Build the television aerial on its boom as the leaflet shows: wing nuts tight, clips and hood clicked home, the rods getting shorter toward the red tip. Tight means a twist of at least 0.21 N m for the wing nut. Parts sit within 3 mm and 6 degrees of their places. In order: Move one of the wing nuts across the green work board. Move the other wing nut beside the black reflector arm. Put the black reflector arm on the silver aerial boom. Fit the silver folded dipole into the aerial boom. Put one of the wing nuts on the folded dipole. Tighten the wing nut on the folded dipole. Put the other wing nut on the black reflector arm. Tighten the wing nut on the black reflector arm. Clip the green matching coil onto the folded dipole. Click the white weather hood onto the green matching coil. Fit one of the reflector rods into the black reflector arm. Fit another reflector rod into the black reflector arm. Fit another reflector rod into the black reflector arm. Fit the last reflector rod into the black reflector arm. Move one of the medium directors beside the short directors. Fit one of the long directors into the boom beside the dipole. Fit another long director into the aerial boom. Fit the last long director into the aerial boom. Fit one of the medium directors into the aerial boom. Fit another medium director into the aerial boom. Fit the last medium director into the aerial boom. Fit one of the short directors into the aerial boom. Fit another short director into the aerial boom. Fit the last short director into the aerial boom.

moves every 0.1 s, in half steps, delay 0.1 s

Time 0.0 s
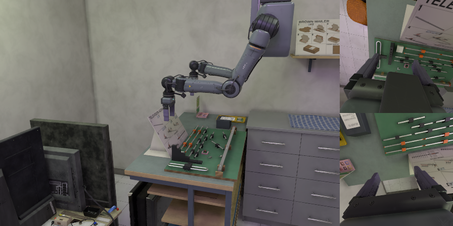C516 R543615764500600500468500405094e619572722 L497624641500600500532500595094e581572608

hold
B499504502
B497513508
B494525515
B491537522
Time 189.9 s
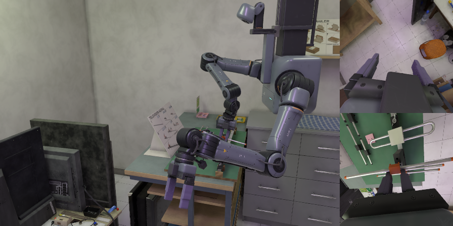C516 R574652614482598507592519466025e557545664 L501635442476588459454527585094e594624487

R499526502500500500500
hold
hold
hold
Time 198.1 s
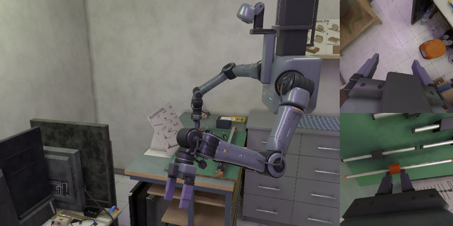C516 R549680744500600501471501404025e606567727 L501635442476588459454526585094e594624487

R528468380504458500500
R528468374504456500500
R529468372504456500500e509486504
R527468371504456500500e490482498
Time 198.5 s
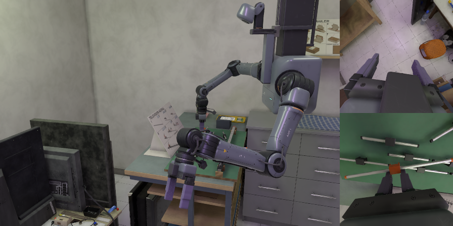C516 R556672715499600505507505400025e614561731 L501635442476588459454526585094e594623487

R529470370504454500500
R529470370504454500500
R529470372504456500500
R528470374504456501500e428488470
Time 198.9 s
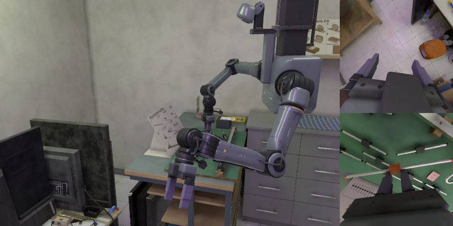C516 R562666689496600508537509407025e610559729 L501635442476588459454527585094e594623487

R527470371504454501500e414488456 Le502502501
R527468371506454502500e399494439
R528468369503456503500e389488422
R528470369503456503500
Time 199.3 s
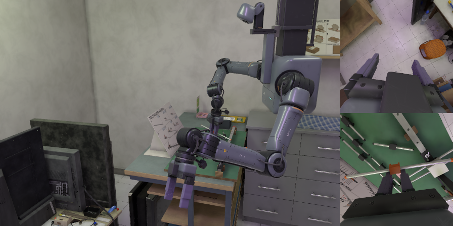C516 R568659661491599510566514426025e591557720 L501635442476588459454527585094e594623487

R527468371503454503500
R528470369503454503500e398482361
R525472377503458503500e412450341
R523476391501464503500e439420339
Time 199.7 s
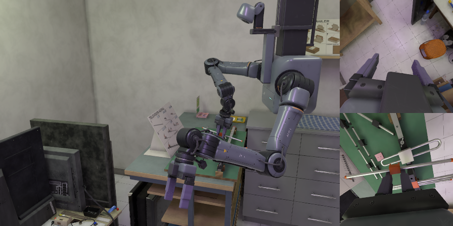C516 R574652632484598508587517454025e567554694 L501635442476588459454527585094e594623487

R517498429501476503500e467440382
R508518469500488500500e487486439
R502516490
R501506498500498500500
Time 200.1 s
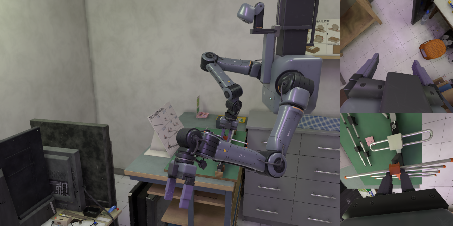C516 R577652619482598506593519468025e558544667 L501635442476588459454527585094e594623487

hold
hold
hold
hold
hold
